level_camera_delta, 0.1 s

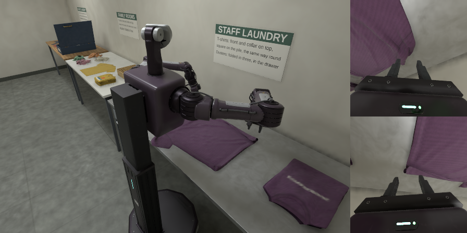R 466 748 1003, 18 95 25, -81 0 58, 55. L 169 758 1460, 37 93 -6, 16 0 99, 44. Base. Camera 1693, -2 54 84, 100 4 0

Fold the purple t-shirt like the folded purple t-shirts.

R500519500 L500519500
